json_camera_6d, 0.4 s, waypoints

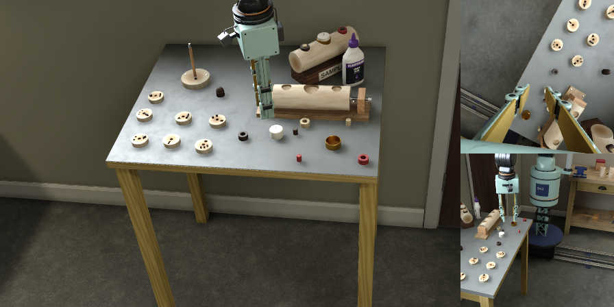R 83 -124 1596, 13 76 64, -16 -62 77, 46. Camera 1109, -12 -75 -65
{"arm": {"position": [0.083, -0.124, 1.596], "rotation": [-0.979, 0.202, -0.040, -0.159, -0.620, 0.768], "gripper": 0.046}}

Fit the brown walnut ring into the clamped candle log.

{"arm": {"position": [0.069, -0.124, 1.647], "rotation": [-0.966, 0.238, -0.099, -0.229, -0.615, 0.754], "gripper": 0.046}}
